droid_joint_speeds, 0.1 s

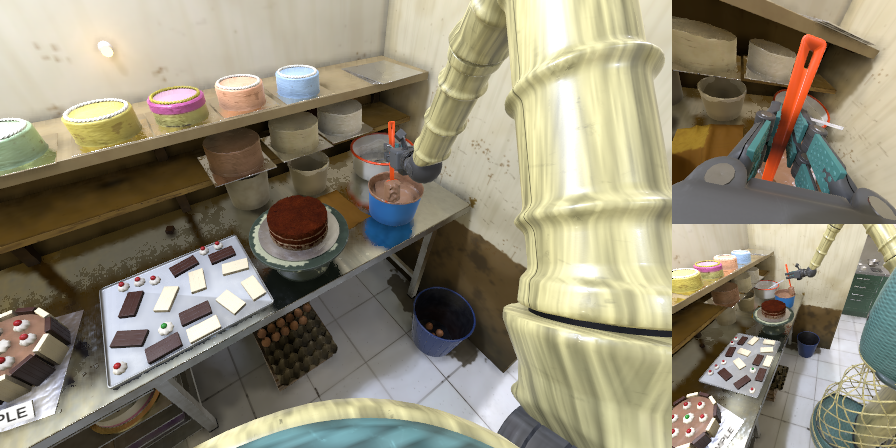R joints 134 15 -15 109 -17 48 6, 881 -477 1160, 94 -12 -33, -12 -99 3, 18. Torso joints 788. Base. Camera 129 -28 1641, 69 -23 -69, -32 -95 0

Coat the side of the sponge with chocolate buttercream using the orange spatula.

[0.13, 0.26, 0.05, 0.07, -0.98, -0.10, 0.12, 1.00, 0.000, 0.000, 0.000, 0.00]
